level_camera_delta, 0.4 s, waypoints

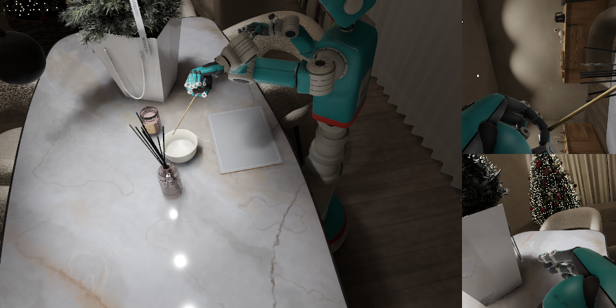R 32 693 1127, -86 32 -40, -42 1 91, 63, tips 10 -8 81, 14 69 82, 3 70 83, -8 70 80, -19 69 68. L -98 541 625, -29 65 -70, 88 47 7, 0, tips 11 -25 72, 13 -34 74, 4 -29 42, -6 -26 38, -13 -25 36. Camera 933, -2 77 64, 100 2 0

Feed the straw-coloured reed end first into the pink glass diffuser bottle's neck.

R500500500500500500500 L485461516470517491501t503490494i502510493m500500501r500500500l500500500
